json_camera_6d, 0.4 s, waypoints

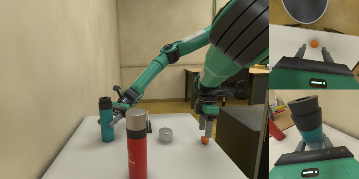R -125 145 729, -50 53 -68, -83 -9 54, 57. L 286 168 680, 3 97 23, -4 23 -97, 58. Camera 388, -4 -97 -23
{"right": {"position": [-0.125, 0.145, 0.729], "rotation": [-0.222, -0.845, -0.487, -0.835, -0.093, 0.543], "gripper": 0.057}, "left": {"position": [0.286, 0.168, 0.680], "rotation": [0.999, -0.019, -0.045, -0.040, 0.233, -0.972], "gripper": 0.058}}

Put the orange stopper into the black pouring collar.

{"right": {"position": [-0.126, 0.146, 0.729], "rotation": [-0.224, -0.843, -0.488, -0.835, -0.092, 0.543], "gripper": 0.040}, "left": {"position": [0.290, 0.199, 0.686], "rotation": [0.999, -0.023, -0.047, -0.040, 0.223, -0.974], "gripper": 0.058}}
